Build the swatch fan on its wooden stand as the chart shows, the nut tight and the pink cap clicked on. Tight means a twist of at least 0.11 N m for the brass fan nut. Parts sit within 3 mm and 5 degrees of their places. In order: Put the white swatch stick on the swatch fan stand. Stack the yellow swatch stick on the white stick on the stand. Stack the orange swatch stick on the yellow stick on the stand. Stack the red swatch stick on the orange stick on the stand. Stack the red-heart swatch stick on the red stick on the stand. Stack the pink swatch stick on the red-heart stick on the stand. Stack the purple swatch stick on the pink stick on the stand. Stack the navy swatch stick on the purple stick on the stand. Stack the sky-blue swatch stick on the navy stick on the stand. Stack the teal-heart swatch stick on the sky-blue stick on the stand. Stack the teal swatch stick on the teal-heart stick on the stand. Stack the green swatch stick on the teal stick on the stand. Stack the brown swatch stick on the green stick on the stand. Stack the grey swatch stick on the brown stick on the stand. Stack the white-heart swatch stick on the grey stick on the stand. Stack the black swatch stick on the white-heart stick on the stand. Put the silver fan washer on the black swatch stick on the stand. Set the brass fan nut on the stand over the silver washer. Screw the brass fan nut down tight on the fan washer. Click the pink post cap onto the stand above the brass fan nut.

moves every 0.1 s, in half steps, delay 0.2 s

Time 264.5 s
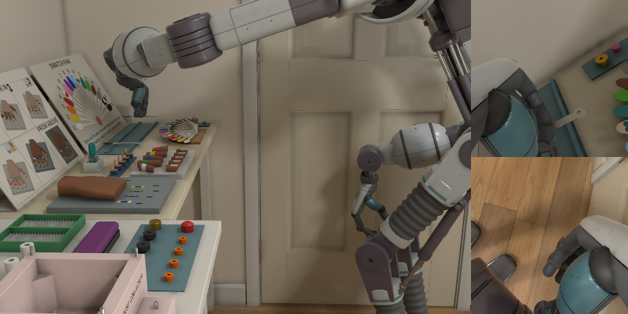C516 R619687668558577475428563529037t521529653i530587655m506587654e709584652 L416588693500600503494503400000t524454633i527431636m509446587e473517573

L545480493499538497500
L540490493498538499500
L539496495500538500500
L541498496500536500500
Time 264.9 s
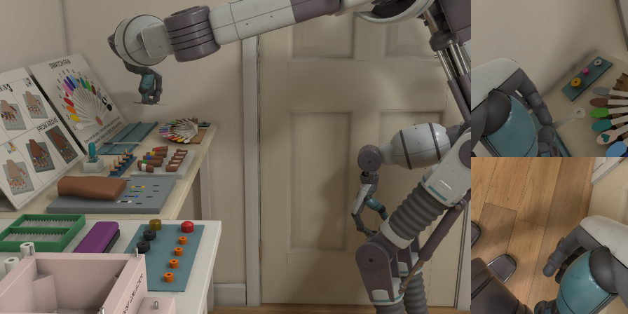C516 R619687667558577475428563529037t521529653i530587655m506587654e709584652 L426578692499600503469503405000t524454633i527431636m509446587e472514571

L542500494498536499500e500498514
L540500493498538499500e499496516
L539498495500538500500e499498516
L539502495500538500500e501502517
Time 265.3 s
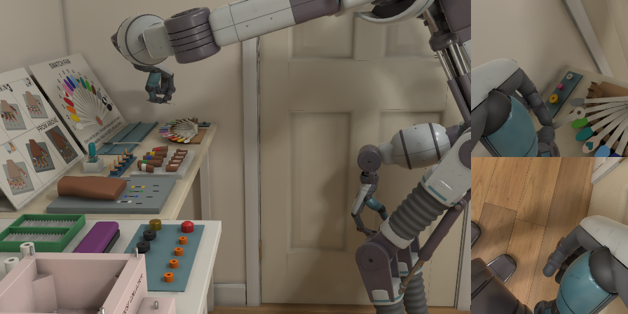C516 R619687668558577475428563529037t521529653i530587655m506587654e709584652 L434577690499600503444502417000t524454633i527431636m509446587e472514573

L538498494500538500500e501500517
L539500495500536500500e500500519
L541500496500536500500
L539498495498536499500
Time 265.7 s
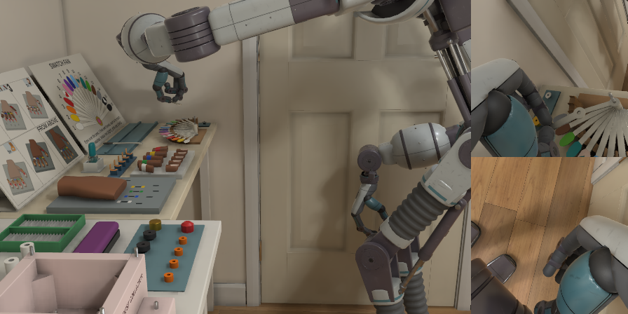C516 R619687668558577475428563529037t521529653i530587655m506587654e709584652 L443577689499600505423502436000t524454633i527431636m509446587e472514575

L538500494498534499500
L537502495500528500500
L538506494500522500500
L535510494498516499500
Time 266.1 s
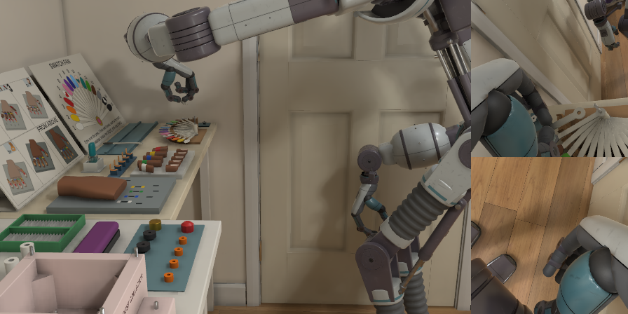C516 R619687668558577475428563529037t521529653i530587655m506587654e709584652 L451577688500600505409502458000t524454633i527431636m509446587e472515578

L528512494
L518510498
L508504498
hold
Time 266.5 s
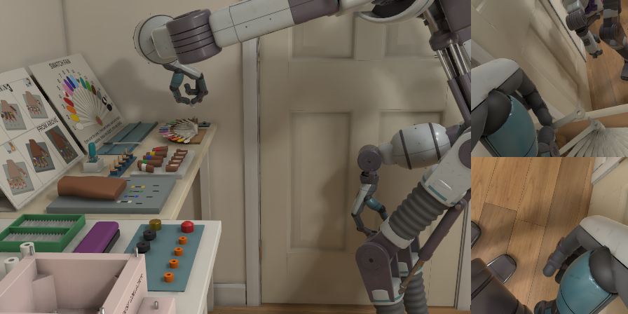C516 R619687667558577475428563529037t521529653i530587655m506587654e709584652 L459578687500600505405502469000t524454633i527431636m509446587e473516578

hold
hold
L497512498e499498497
L495522497502500501500
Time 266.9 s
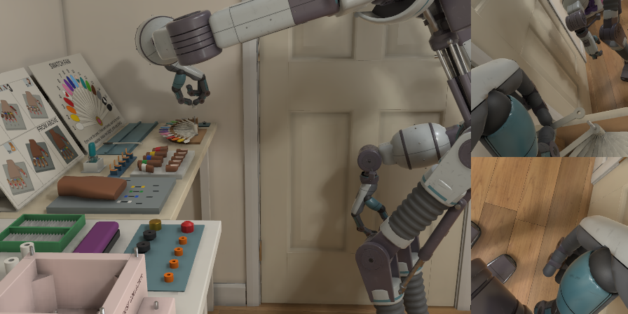C516 R619687668558577475428563529037t521529653i530587655m506587654e709584652 L460579687500600505405502469000t524454633i527431636m509446587e473517577

L498524496
L501522498
L500518500
L499512502
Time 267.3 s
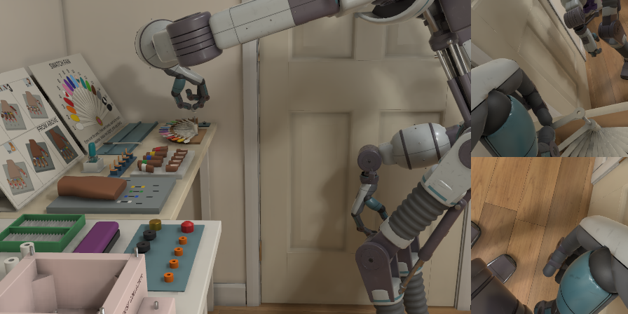C516 R619687668558577475428563529037t521529653i530587655m506587654e709584652 L459583686500600505405502469000t524454633i527431636m509446587e473517577

L499510502
L500508500
L503506499
hold
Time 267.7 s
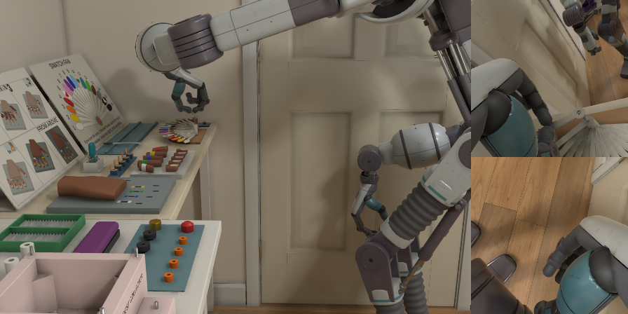C516 R619687668558577475428563529037t521529653i530587655m506587654e709584652 L459586686500600505405502469000t524454633i527431636m509446587e473519578

L500502500
L497502501
L497502501
L498502499
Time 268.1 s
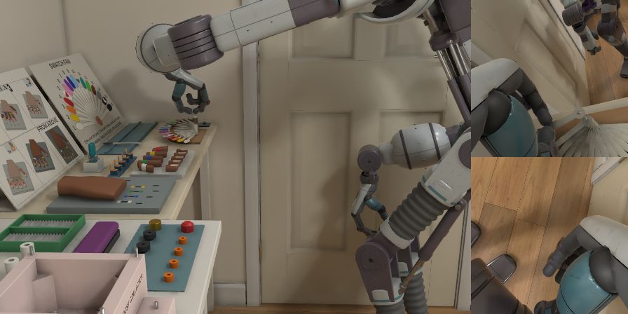C516 R619687668558577475428563529037t521529653i530587655m506587654e709584652 L459586686500600505405501469000t524454633i527431636m509446587e473519577

hold
L501502498
L503502499
L502502501
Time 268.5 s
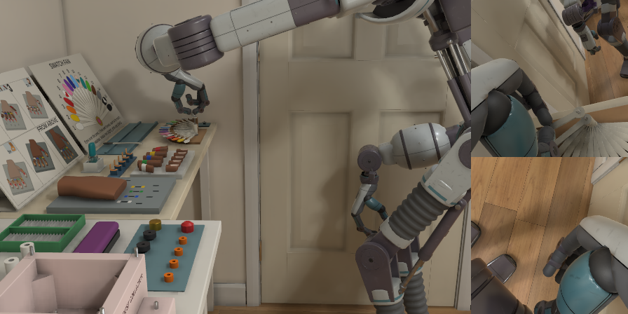C516 R619687668558577475428563529037t521529653i530587655m506587654e709584652 L459587686500600505405502469000t524454633i527431636m509446587e474519578

L499504502
hold
L500502500
hold
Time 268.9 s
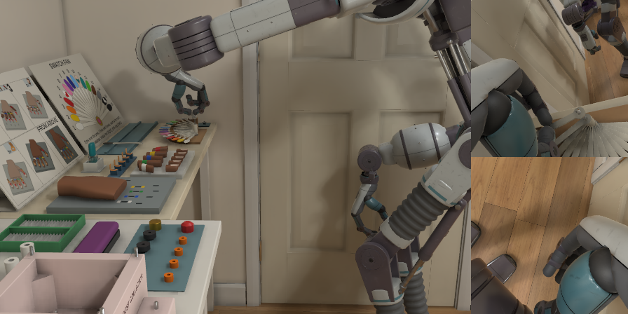C516 R619687668558577475428563529037t521529653i530587655m506587654e709584652 L459587686500600505405501469000t524454633i527431636m509446587e474520578

hold
L500506500499502494500
L500512500497504491500
L500522500497502491500
L500528500499500494500
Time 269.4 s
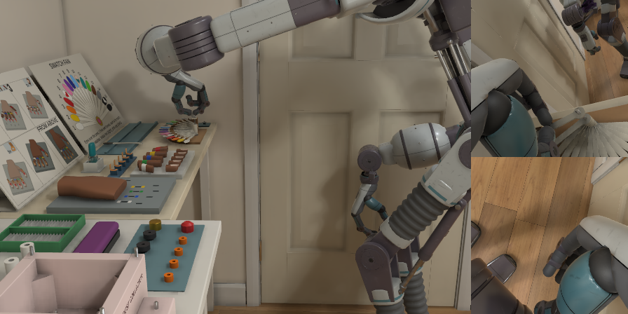C516 R619687667558577475428563529037t521529653i530587655m506587654e709584652 L459588686501600505405503469000t524454633i527431636m509446587e474520578

L498522499
L500508500
L500502500
hold
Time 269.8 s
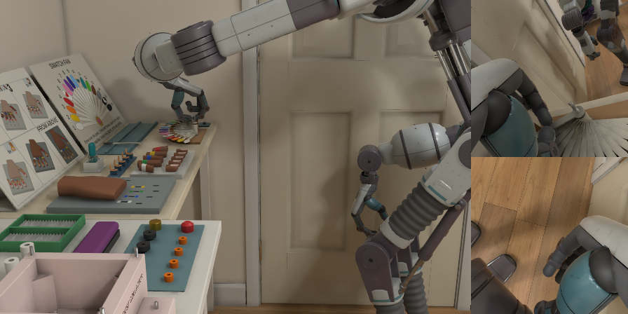C516 R619687668558577475428563529037t521529653i530587655m506587654e709584652 L459593686506600504405507470000t524454633i527431636m509446587e475523581

hold
L501488498508502505500e494490480
L501478498516502508500e495488463
L499490497512500503500
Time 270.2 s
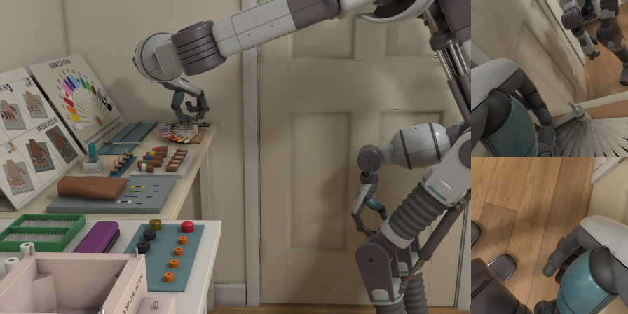C516 R619687668558577475428563529037t521529653i530587655m506587654e709584652 L459593686506600504405507470000t524454633i527431636m509446587e475523581

L500512500506500499500
L500522500
L499510502501500498500
L500502500
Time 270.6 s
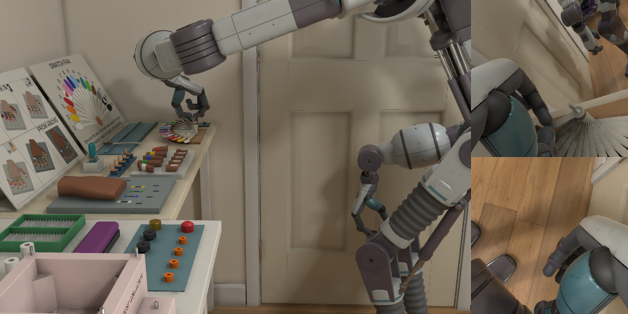C516 R619687667558577475428563529037t521529653i530587655m506587654e709584652 L459592686503599511404506471000t524454633i527431636m509446587e475523577

hold
hold
hold
Lt500499500m500500499
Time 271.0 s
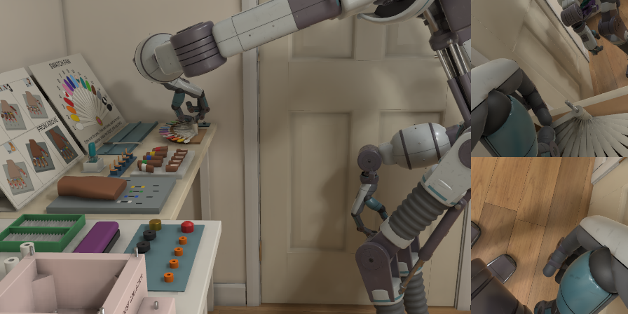C516 R619687667558577475428563529037t521529653i530587655m506587654e709584652 L459593686504599512404507471000t524454633i527431636m509446587e475523577

Lt499500500i500501500m500500499
Lt500501500i500499500m500500501
Lm500500501
Lt500502500i500498500
hold
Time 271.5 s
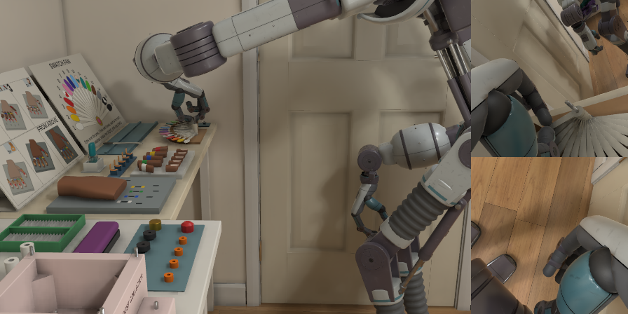C516 R619687667558577475428563529037t521529653i530587655m506587654e709584652 L459593686504599512404507471000t524454633i527430636m509446587e475523577

Lt500503500i499498500
hold
L500492500t500503501i500499500
L500478500
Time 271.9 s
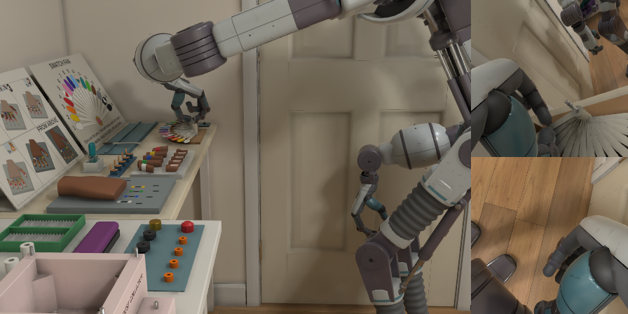C516 R619687668558577475428563529037t521529653i530587655m506587654e709584652 L459593686504599512404507471000t524456633i527428636m509446587e475523577

L498460499t500500501i500499500m500500502
L493446496498496499500m500500504
L484446487498488499500t501498500m500500504e489472476
L473460480498478499500m500500503
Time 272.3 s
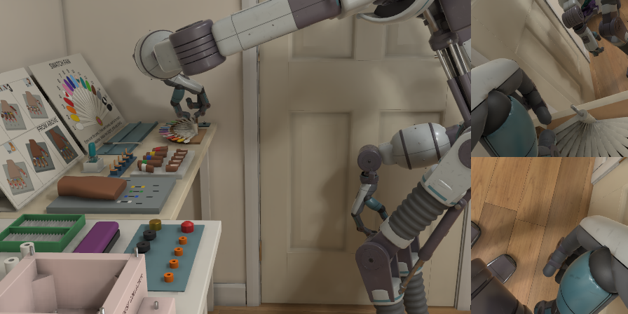C516 R619687668558577475428563529037t521529653i530587655m506587654e709584652 L459588686504599512404507472001t524458633i527427636m509446587e474522576

L461476472498470499500m500500502
L457490467497466501500
L455498466497464501500
L456500469498464499500
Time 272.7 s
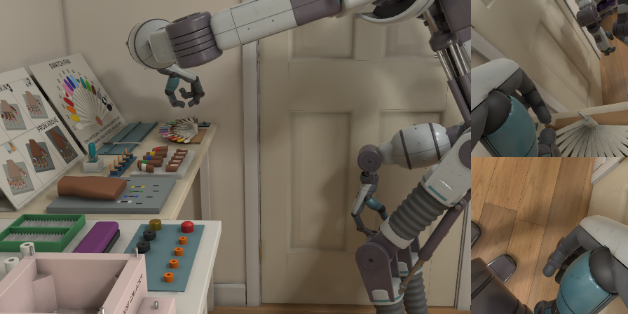C516 R619687668558577475428563529037t521529653i530587655m506587654e709584652 L452579681502599510411506454000t524456634i527427636m509446592e473517566

L456500469498464499500e503490454
L457500467498466499500e503488454
L454498468498466499500e506492458
L455502466498464499500e506492458
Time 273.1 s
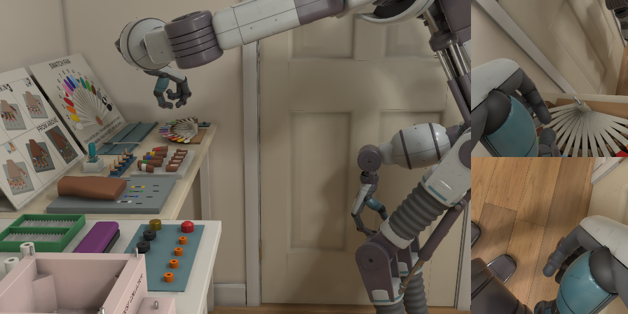C516 R619687668558577475428563529037t521529653i530587655m506587654e709584652 L444579675500600509425506435000t524456634i527427636m509446592e474516559

L456500469498464499500
L457502467498464499500
L454502468498464499500
L454500468498466499500
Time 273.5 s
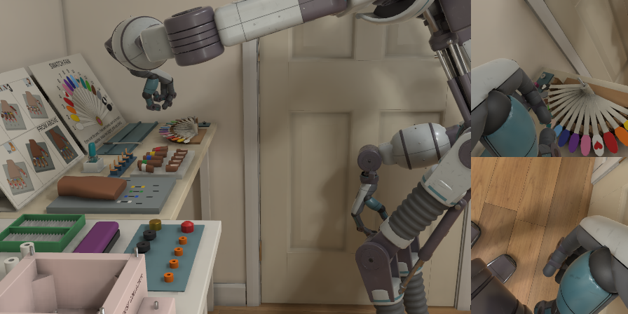C516 R619687668558577475428563529037t521529653i530587655m506587654e709584652 L434579668499600507445505417000t524456634i527427636m509446592e475514551

L454500468498466499500
L456500469498464499500
L454504468498464499500e506486468
L453506467498464499500e506488473
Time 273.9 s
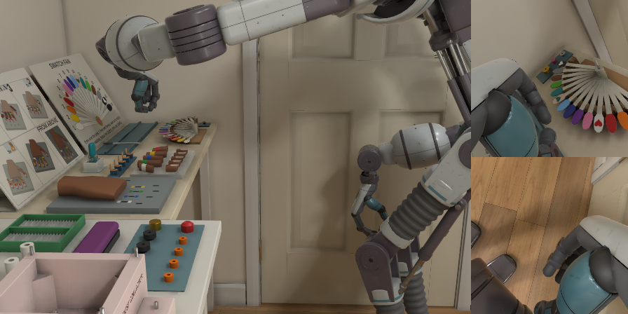C516 R619687668558577475428563529037t521529653i530587655m506587654e709584652 L424579661500600505468504405000t524456634i527427636m509446592e476513544

L455522466498468499500e507496478
L459546468500474500500e506508487
L466560475500484500500
L475562484500492500500
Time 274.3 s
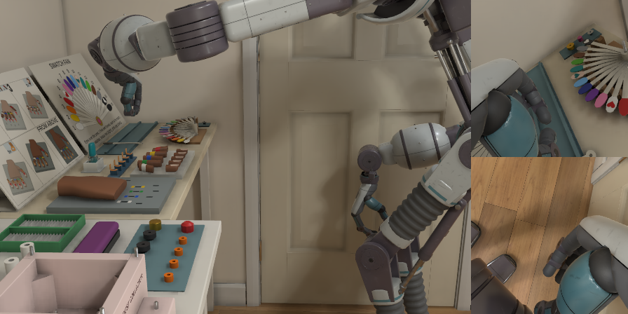C516 R619687668558577475428563529037t521529653i530587655m506587654e709584652 L414581653500600503494503400000t524456634i527427636m509446592e478511538

L484552492
L492540495
L495524497
hold
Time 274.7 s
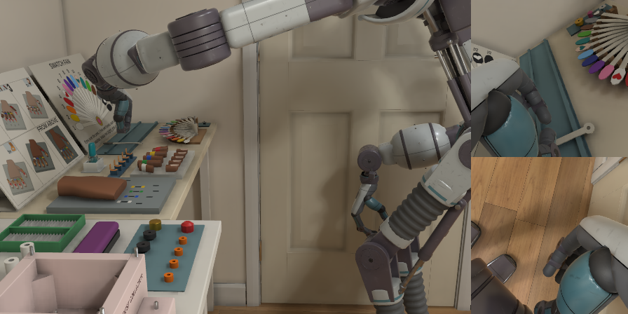C516 R619687667558577475428563529037t521529653i530587655m506587654e709584652 L408594649501600503503503400000t524456634i527427636m509446592e479516540

hold
hold
L501506498
L501514498499502502500
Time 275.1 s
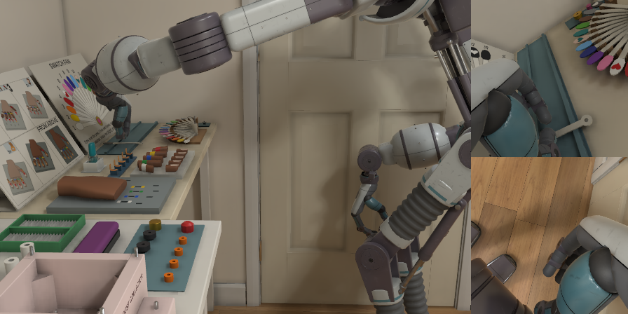C516 R619687668558577475428563529037t521529653i530587655m506587654e709584652 L408597649500600503502503400000t524456634i527427636m509446592e479517540

L501518498
L501516498
L501512498
L500510500
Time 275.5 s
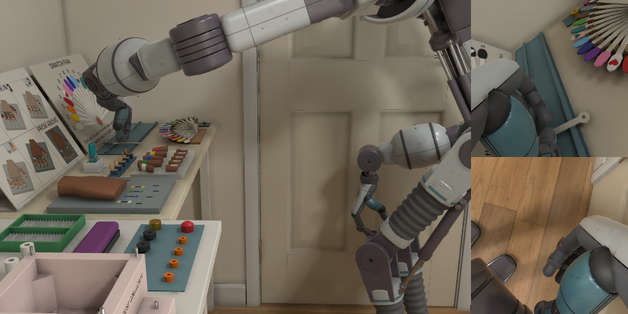C516 R619687667558577475428563529037t521529653i530587655m506587654e709584652 L408599648499600503501503400000t524456634i527427636m509446592e479518541

L500506500
L500504500
hold
hold
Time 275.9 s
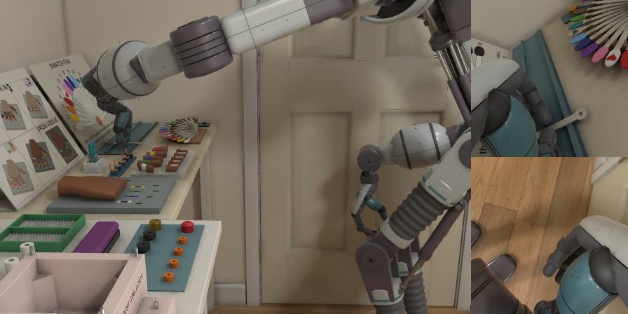C516 R619687668558577475428563529037t521529653i530587655m506587654e709584652 L408601648500600503501503400000t524456634i527427636m509446592e479519541

hold
Lt500497500i501504500
L500502500t500495500i501506500
hold
Lt500501499i500501499
Lt500499498i500502498m500500499
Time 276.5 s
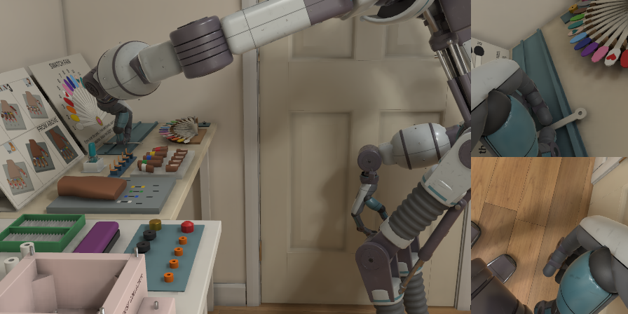C516 R619687668558577475428563529037t521529653i530587655m506587654e709584652 L408602648499600503501503400000t524454634i528430636m509446592e479520541

Lm500500497
Li500502499m500501496
Lm500500496
Lm500500497
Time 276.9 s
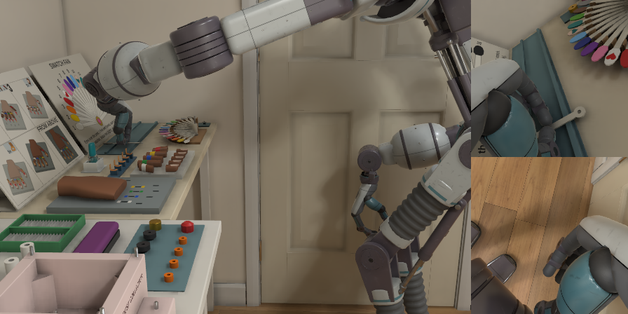C516 R619687668558577475428563529037t521529653i530587655m506587654e709584652 L408602648499600503501503400000t524454633i527431635m509446591e479520541

L500494500m500499498
L500482500
L503468502500502500500e498482492
L510456507500504500500e497476491
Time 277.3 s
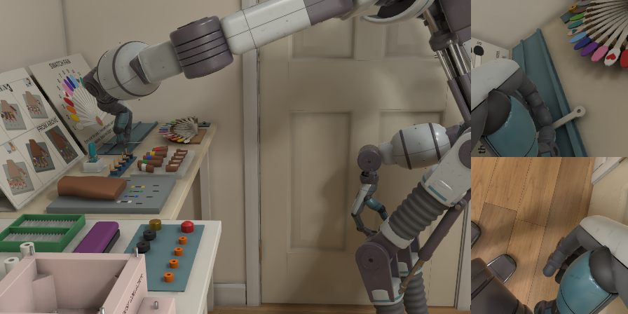C516 R619687668558577475428563529037t521529653i530587655m506587654e709584652 L408602648499600503501503400000t524454633i527431636m509446587e479520541

L522444514500512500500e495474492
L532434521500520500500e494478498
L541436529500526500500e492480505
L547442533500532500500e491482513
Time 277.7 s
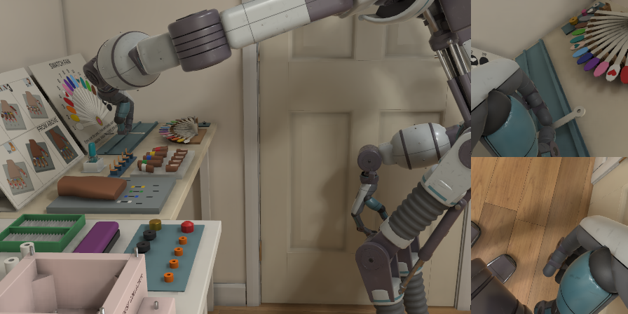C516 R619687667558577475428563529037t521529653i530587655m506587654e709584652 L410592650499600503497503400000t524454633i527431636m509445586e478515539

L547456533499536502500
L544468531500536500500
L541486529500536500500
L537494527500536500500
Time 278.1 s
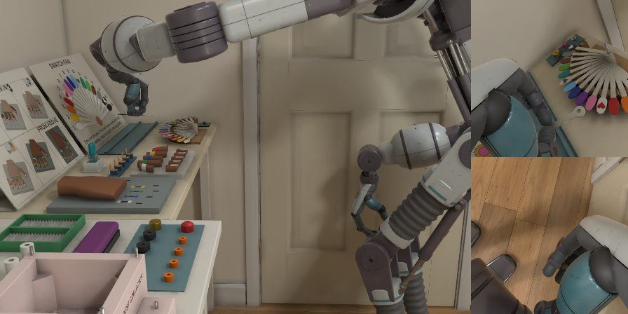C516 R619687668558577475428563529037t521529653i530587655m506587654e709584652 L420580657498600503475503403000t524454633i527431636m509445586e477511541

L537498527498536499500
L537500527500536500500
L535500527500536500500e491500539
L536498526500536500500
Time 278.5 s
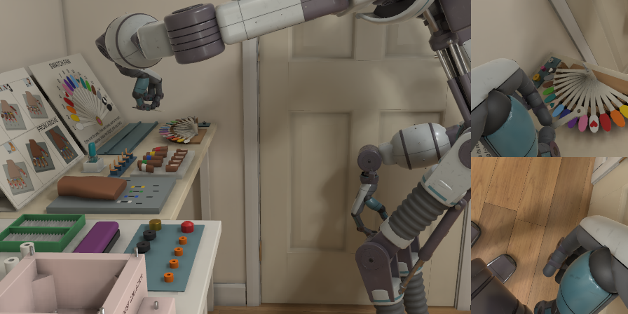C516 R619687667558577475428563529037t521529653i530587655m506587654e709584652 L428578662498600504450502413000t524454633i527431636m509445586e475513548

L537496527500536500500
L537500527499536502500
L536500526499536502500
L536498526500536500500
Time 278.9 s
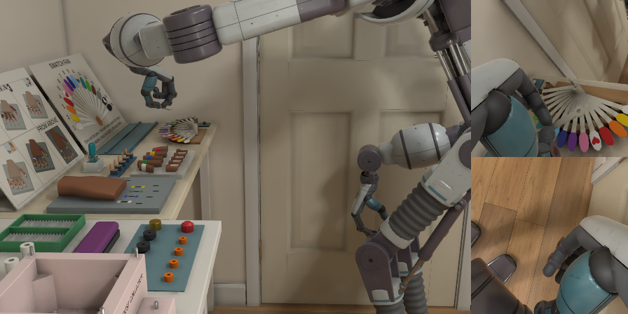C516 R619687668558577475428563529037t521529653i530587655m506587654e709584652 L437577669499600505426502433000t524454633i527431636m509445586e473514559

L536498526500534500500
L536498526500534500500e495496544
L537498527500536500500e495494547
L536498526500536500500e497496548
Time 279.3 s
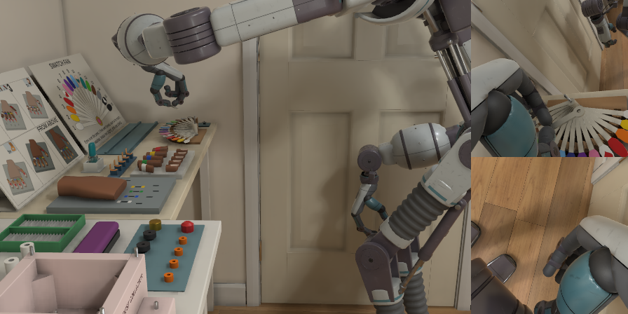C516 R619687668558577475428563529037t521529653i530587655m506587654e709584652 L444577674499600505412502452000t524454633i527431636m509445586e473515565

L536502526500534500500
L536500526500530500500
L536504526499526502500
L537506527499520502500
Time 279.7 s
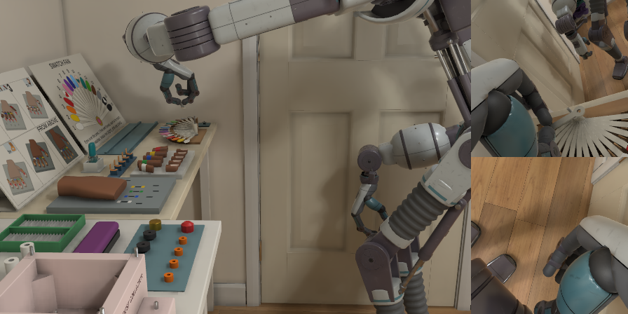C516 R619687668558577475428563529037t521529653i530587655m506587654e709584652 L452577680500600506403502477000t524454633i527431636m509445586e472514575

L535508523500512500500
L528510519
L515508510
L507504504
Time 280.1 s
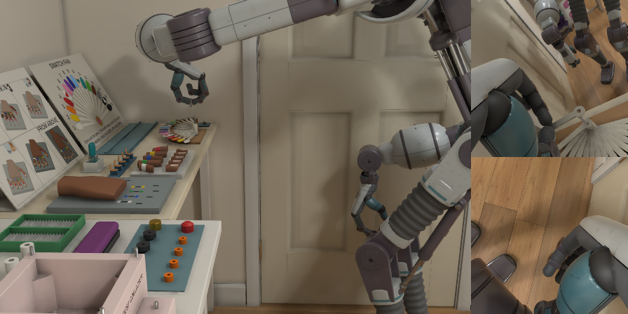C516 R619687668558577475428563529037t521529653i530587655m506587654e709584652 L460578685500600506400501492000t524454633i527431636m509445586e472515582

hold
hold
hold
L496510499499500497500
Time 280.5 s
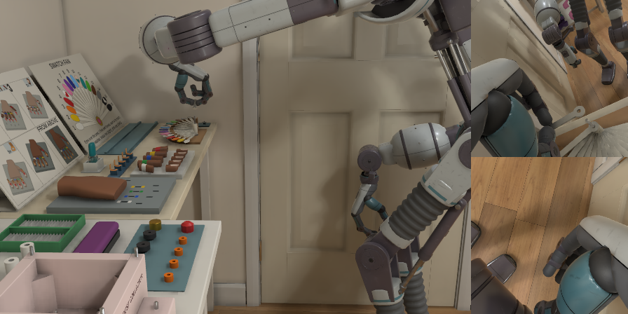C516 R619687668558577475428563529037t521529653i530587655m506587654e709584652 L462579687500600506400501492000t524454633i527431636m509445586e473516582

L493520500e501502510
L496524502
L499520502
L503516499
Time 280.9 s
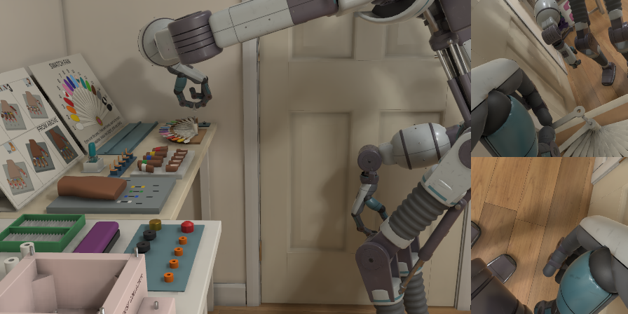C516 R619687668558577475428563529037t521529653i530587655m506587654e709584652 L461582687502600506400502492000t524454633i527431636m509445586e473517583

L501512498
L500508500
L499508502
L502506501
